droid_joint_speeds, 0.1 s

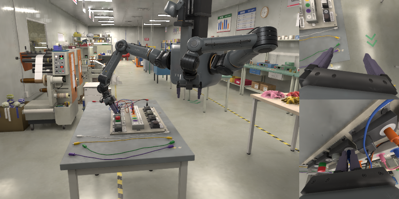R joints -43 117 -20 93 -27 50 -5, 259 -529 886, -23 50 -84, -92 -40 1, 13. L joints 129 52 -116 127 -69 50 -156, 308 182 1141, -41 -29 -87, -57 82 0, 94. Torso joints 447. Base. Camera 1272 855 1408, -69 -69 -24, -71 71 1

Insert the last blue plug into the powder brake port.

[-0.01, -0.02, 0.00, 0.03, 0.01, -0.07, 0.00, 1.00, 0.00, 0.00, 0.00, 0.00, -0.01, 0.00, 0.00, 0.00, -0.001, 0.000, 0.000, 0.00]
